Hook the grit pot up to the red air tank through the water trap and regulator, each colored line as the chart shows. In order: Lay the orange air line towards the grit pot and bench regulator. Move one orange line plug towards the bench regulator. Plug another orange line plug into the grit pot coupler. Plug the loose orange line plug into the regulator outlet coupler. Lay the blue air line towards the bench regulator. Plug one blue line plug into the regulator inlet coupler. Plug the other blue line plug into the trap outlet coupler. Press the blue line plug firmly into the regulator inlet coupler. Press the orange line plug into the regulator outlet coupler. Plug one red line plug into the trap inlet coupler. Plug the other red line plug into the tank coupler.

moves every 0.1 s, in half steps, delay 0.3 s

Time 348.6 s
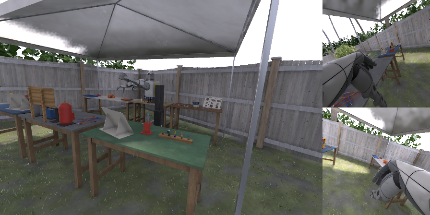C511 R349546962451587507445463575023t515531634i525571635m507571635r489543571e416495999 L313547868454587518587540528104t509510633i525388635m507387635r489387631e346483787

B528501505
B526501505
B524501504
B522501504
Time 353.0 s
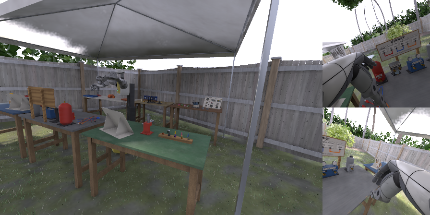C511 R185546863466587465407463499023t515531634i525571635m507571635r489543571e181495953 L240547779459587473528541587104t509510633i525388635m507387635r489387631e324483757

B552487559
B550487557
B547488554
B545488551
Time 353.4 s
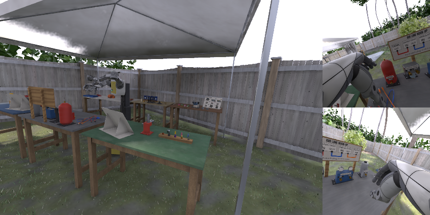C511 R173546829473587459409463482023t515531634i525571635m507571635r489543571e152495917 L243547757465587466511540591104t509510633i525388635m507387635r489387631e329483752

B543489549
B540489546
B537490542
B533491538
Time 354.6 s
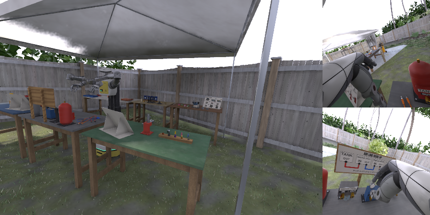C511 R169546761489587452421463450023t515531634i525571635m507571635r489543571e117495832 L260547718479587455478540589104t509510633i525388635m507387635r489387631e343483744

hold
hold
hold
R512516499501504498500e513500477 L504504502500506496500
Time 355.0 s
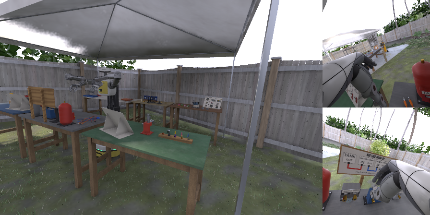C511 R169546757490587452423463449023t515531634i525571635m507571635r489543571e116495824 L261547716480587455476540588104t509510633i525388635m507387635r489387631e344483743

R528536493504508495500e536496449 L511510501500512491500
R549556486507514495500e560496418 L520518496500520487500
R564570482510518494500e578492402 L526524497500526482500
R569578482511518492500e591494404 L530526499498528481500
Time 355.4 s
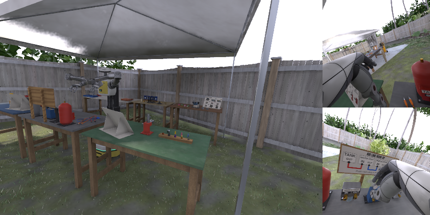C511 R171549756490587452421464450023t515531634i525571635m507571635r489543571e117495823 L261547716481587455480541589104t509510633i525388635m507387635r489387631e345483743

R568580484511518492500e596500411 L530528499496530480500
R565582485511520492500e602506418 L526526501494530480500
R566582483510520489500e604508428 L523526502492530480500
R564582482510518489500e600514440 L524528501492530480500
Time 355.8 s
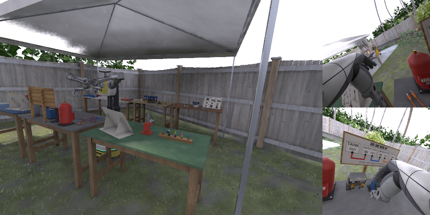C511 R184565752490591460414472458023t515531634i525571635m507571635r489543571e133494803 L267553715485589458503543590104t509510633i525388635m506387635r489387631e353484748

R564580482510518489500e586540450 L527528500491530482500
R564582482508518488500 L524524501489526486500
R563582484508518488500 L519518502492522489500
R563582484508518488500 L510512503495516491500
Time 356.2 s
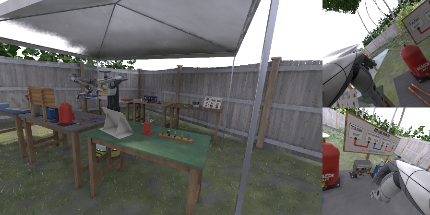C511 R198584748491594468407480470023t515531634i525571635m507571635r489543571e155496787 L273560714489589456530546584104t509510633i525388635m506387635r489387631e363486754

R563582484506518487500 L505508503496510494500
R563584484504518487500 L503504504496504498500
R561580485504516487500
R555572487504514487500
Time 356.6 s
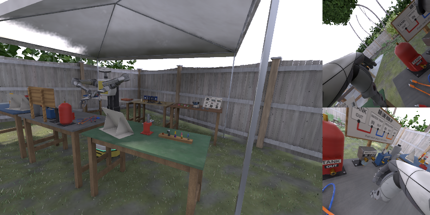C511 R213602744494597475402490483023t515531634i525571635m507571635r489543571e169512780 L276564713489587452545547576104t509510633i525388635m506387635r489387631e370488760

R545558489503512490500
R532540493502508492500
R519524498501504494500
R507510499
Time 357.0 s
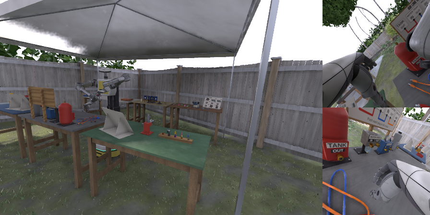C511 R226619740500598479400499495023t515531634i525571635m507571635r489543571e182528778 L277564713489587451546548575104t509510633i525388635m506387635r489387631e370488761

R502504501
R501500503
hold
hold
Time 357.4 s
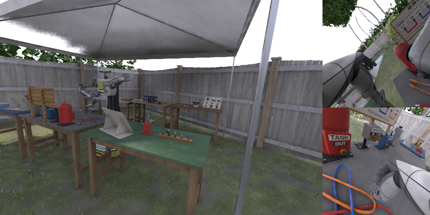C511 R230624739502598480400502499023t515531634i525571635m507571635r489543571e187534778 L277564713489587451546548575104t509510633i525388635m506387635r489387631e370488761

hold
R498498504500502500500
hold
R499498502 L497496505
hold
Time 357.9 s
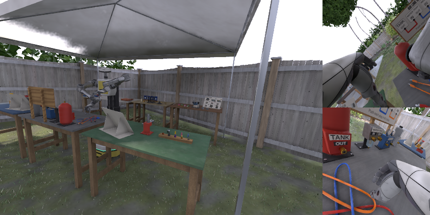C511 R230624739502598480400502498023t515531634i525571635m507571635r489543571e187535778 L277564713489587451546548575104t509510633i525388635m506387635r489387631e370488761

L498496504
hold
hold
R500514500
R502530496500502500500
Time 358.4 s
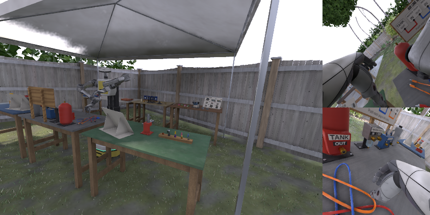C511 R230624739502598480400502499023t515531634i525571635m507571635r489543571e187535778 L277564714489587451546548575104t509510633i525388635m506387635r489387631e370488761

R501542494500504500500
R499546493498506499500
R501548494e515552514
R501544494e512558517
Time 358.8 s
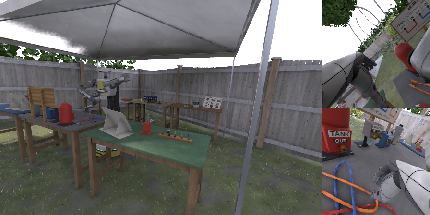C511 R231629738502598480400502500023t515531634i525571635m507571635r489543571e188537778 L277564714489587451546548575104t509510633i525388635m506387635r489387631e370488761

R499536497e508546515
R498524499e506534512
R498510499
hold
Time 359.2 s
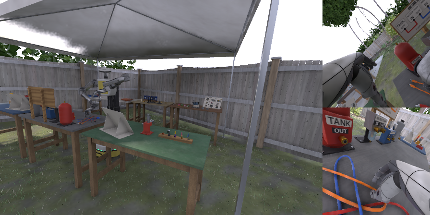C511 R231639736501598480400502503023t515531634i525571635m507571635r489543571e191547781 L277564713489587452546548575104t509510633i525388635m506387635r489387631e370488761

R501502503
Rm500501501
Rt500501500i500498500m500500501
Rt501504500i500495500m500497501
hold
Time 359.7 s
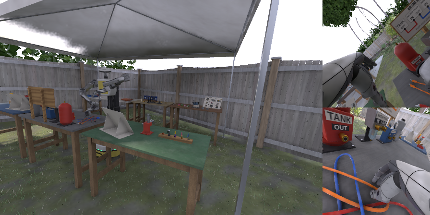C511 R231641736501598480400502502023t515531634i525571635m507570634r489543571e192551783 L277564714489587451546548575104t509510633i525388635m506387635r489387631e370488761

Rt501504500i500495500m500497501
Rt501503500i500495500m500496501
Rt500503500i500495500
Rt500503501i500495500m500496501
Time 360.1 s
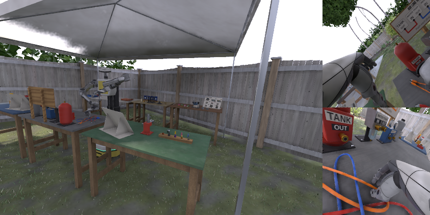C511 R231641736501598480400502502016t516535634i525566635m507568635r489543571e192551783 L277564714489587451546548575104t509510633i525388635m506387635r489387631e370488761

Rt500503501i500495500m500496501
Rt501504500i500494500m500496500
Rt501506500i500494500m500496501
Rt501507500i500493499m500496501
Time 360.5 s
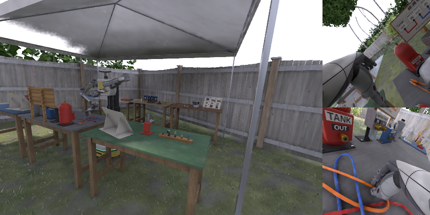C511 R231641736501598480400502502008t516538635i526560636m507564635r489543571e192551782 L277564714489587451546548575104t509510633i525388635m506387635r489387631e370488761

Rt501508499m500496500
Rt501504498i499497499m500495500
Rt501504498m500495500
Rm500495500
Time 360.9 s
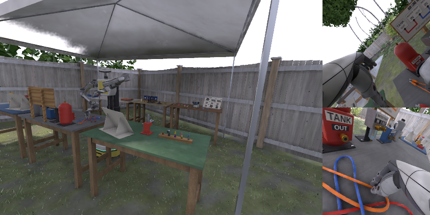C511 R231641736501598480400502502002t517540636i527556636m507560635r489543571e192551782 L277564714489587451546548575104t509510633i525388635m506387635r489387631e370488761

Rm500495500
Rt501509498i499497499m499498499
Rt502517495i498493498m499495498r500500498
Rt503525492i497490496m499492496r500500497
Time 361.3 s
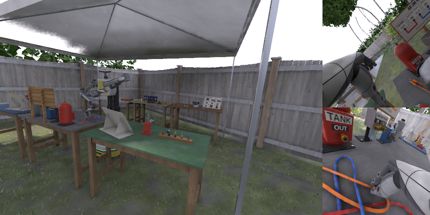C511 R231641736501598480400502502001t516538636i526554636m507557635r489543571e192551782 L277564714489587451546548575104t509510633i525388635m506387635r489387631e370488761

Rt503526490i496488495m499491495r500500497
R500502504t503525490m499490495r500500497
R490500515500494500500t503525490r500500497e480506504
R479496525500486500500t503525491r500500497e461500503
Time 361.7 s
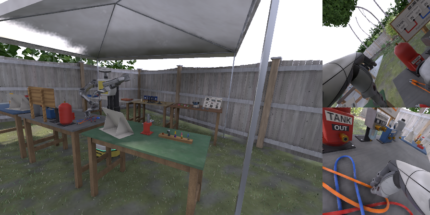C511 R231641736501598480400502502000t517540636i526555636m507557635r489543569e192551782 L277564714489587451546548575104t509510633i525388635m506387635r489387631e370488761

R468494534500482500500t503525491r500500497e447492503
R464494538500478500500t503525491r500501497
R465496541500478500500t503525490r500501497
R465498541500478500500t503525490
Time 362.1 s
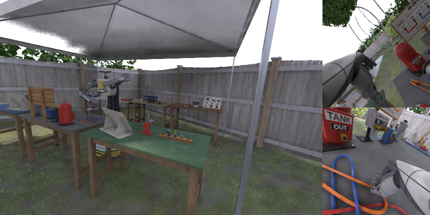C511 R228641739503598480400502496000t517540635i526555636m507556635r489543565e187551783 L277564713489587452546548575104t509510633i525388635m506387635r489387631e370488761

R463498540502478501500t503525490r500501498
R463498540502476501500t503525490
R461498539500476500500t503524490r500501499
R459498540500478500500t503524490r500502499
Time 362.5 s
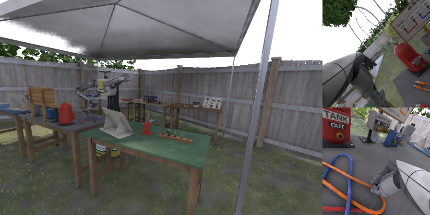C511 R221641747506598480402502479000t517540635i526556636m507556635r489544562e175548784 L277564714489587451546548575104t509510633i525388635m506387635r489387631e370488761

R455498538503478499500t503524490
R450498538502478501500t503524490
R445498536502478501500t503524491
R441500534500478500500t503522492m499492496
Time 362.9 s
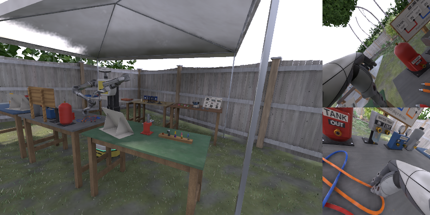C511 R212640755510598481408502462000t517540635i526556636m507556635r489547560e164543786 L277564714489587452546548575104t509510633i525388635m506387635r489387631e370488761

R438500532500478500500t503524491m499491495
R439498530500480500500t503525490
R438498528502482501500t503525491
R440498527502482501500t503522492i497487495m498493496
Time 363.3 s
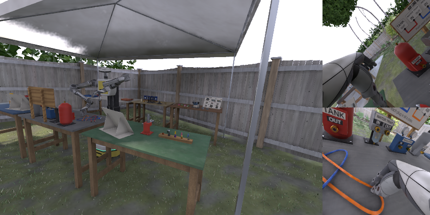C511 R201641762513598483415502447000t517540635i526556636m507555635r489547560e153537789 L277564713489587452546548575104t509510633i525388635m506387635r489387631e370488761

R454498522500486500500t503524492i496486495m498492496
R470500517500490500500t502518494i497489496m499495497
R482500509t502514496i498492497m500497498
Rt502514495
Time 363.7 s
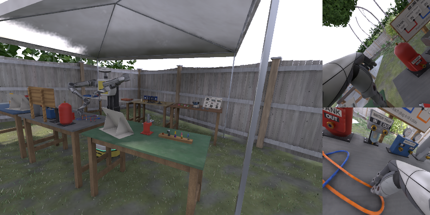C511 R188640768515598486423502436000t517540635i527556636m507555635r489547560e141531795 L277564714489587451546548575104t509510633i525388635m506387635r489387631e370488761

R496498503t502514495m500496498
Rt502516495i497492497
Rt502519494i497492497m499495498
Rt503521494i497491497m499495498
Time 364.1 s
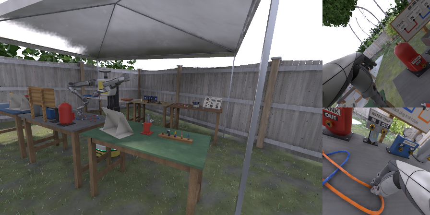C511 R185640769515598486426502433000t517539636i527554635m507555635r489547560e138529797 L277564713489587451546548575104t509510633i525388635m506387635r489387631e371488761

Rt503523492i497490496m499494497
Rt503524491i496489495m499493496
R499500502t503526490i495487495m499491496
Rt503526490
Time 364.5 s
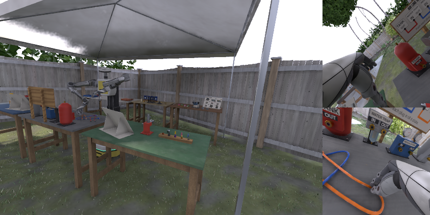C511 R185640769515598486425502433000t517540636i527554636m507554635r489547560e137529797 L277564714489587451546548575104t509510633i525388635m506387635r489387631e370488761

Rt503526490
Rt502520493i496490496m500495497
Rt502514495i497492497m500497498
Rt502514495
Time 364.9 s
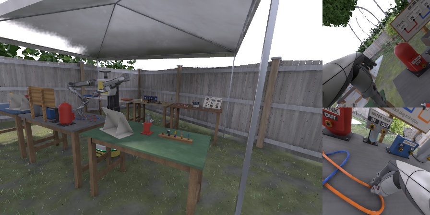C511 R185641769515598486425502433000t517540636i527554636m506554635r489547560e138529797 L277564714489587451546548575104t509510633i525388635m506387635r489387631e370488761

Rt502514496
Rt502514496
Rt502514496
Rt502514496 Lr500509501
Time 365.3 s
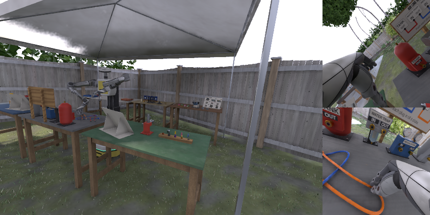C511 R185641769515598486425502433000t517540635i527555636m507554635r489547560e138529797 L277564714489587451546548575104t509510633i525388635m506387635r489387631e370488761

Rt502514496 Lr499540495
Rt502514496 Li501500500r500566467
Rt502514496 Lr500555446
Rt502514496 Lr502526452
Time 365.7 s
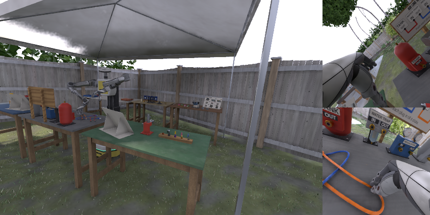C511 R185641769515598486425502433000t517541636i527555636m507554635r489547560e138529797 L277564714489587451546548575104t509510633i525388635m506387635r489393632e371488761

Rt502514496 Lr501503474
Rt502514496 Lr501500491
Rt502514496 Lr500500495
Rt502514496 L490502502501504498500t501495501i500504501m500503500
